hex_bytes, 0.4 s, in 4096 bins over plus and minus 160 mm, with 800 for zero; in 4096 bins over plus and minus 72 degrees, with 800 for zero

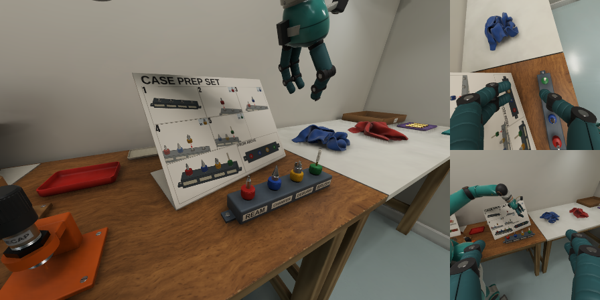R 298 -195 -126, -19 35 92, 98 4 19, 126, tips 0 -75 146, 12 74 147, -12 74 147. L 172 0 350, 38 86 35, 26 26 -93, 46, tips 0 32 145, 12 -31 147, -12 -31 147. Head 41 22. Camera 235, 0 38 92, 100 0 0

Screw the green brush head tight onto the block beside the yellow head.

8008008008008008000008008008008008008008008008007C66AE58F8A69247ABA21800800800800800800800800800800800
